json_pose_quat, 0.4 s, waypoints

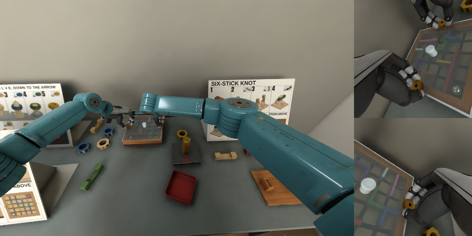R 647 -47 60, 0 0 -100, 90 -44 0, 17, tips 13 30 124, 24 62 125, 7 62 124. L 680 122 59, 0 0 -100, -70 72 0, 17, tips 15 -31 124, 24 -64 125, 6 -62 125. Base. Head -14 41. Camera 179 -21 500, 73 -18 -66, -24 -97 0
{"right": {"position": [0.647, -0.047, 0.060], "rotation": [0.000, 0.850, 0.527, 0.002], "gripper": 0.017, "thumb": [0.013, 0.030, 0.124], "index": [0.024, 0.062, 0.125], "middle": [0.007, 0.062, 0.124]}, "left": {"position": [0.680, 0.122, 0.059], "rotation": [0.000, 0.375, -0.927, -0.002], "gripper": 0.017, "thumb": [0.015, -0.031, 0.124], "index": [0.024, -0.064, 0.125], "middle": [0.006, -0.062, 0.125]}, "base": [0.000, 0.000, 0.000], "head": [-0.246, 0.717]}

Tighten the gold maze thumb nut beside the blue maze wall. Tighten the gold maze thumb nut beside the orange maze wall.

{"right": {"position": [0.647, -0.046, 0.060], "rotation": [0.001, 0.919, 0.393, -0.003], "gripper": 0.003, "thumb": [0.018, 0.047, 0.119], "index": [0.023, 0.054, 0.122], "middle": [0.006, 0.055, 0.122]}, "left": {"position": [0.679, 0.121, 0.059], "rotation": [0.001, 0.232, -0.973, 0.001], "gripper": 0.003, "thumb": [0.016, -0.045, 0.120], "index": [0.023, -0.053, 0.122], "middle": [0.006, -0.056, 0.123]}}
